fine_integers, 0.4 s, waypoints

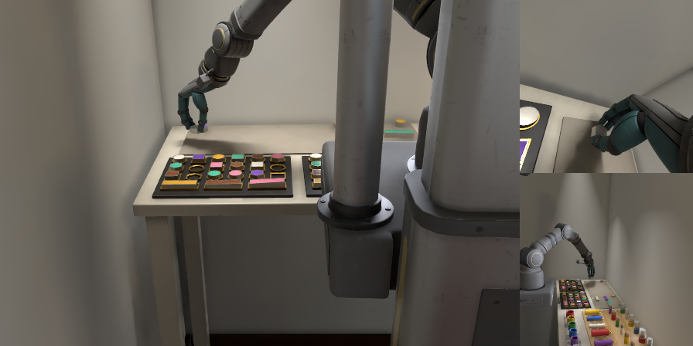R 441 446 51, 0 0 -100, 56 83 0, 18, tips 13 23 104, 18 54 105, 4 54 105. Base. Camera -618 224 430, 91 7 -42, 7 -100 -2
44109,44605,5083,-9276,-29996,-49,1848,1288,2312,10419,1807,5417,10516,389,5423,10540,0,0,0

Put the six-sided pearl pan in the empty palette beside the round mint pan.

31160,42852,5407,-13308,-28443,97,386,1351,3494,10100,1759,4718,10325,403,5065,10417,-5,13,-1
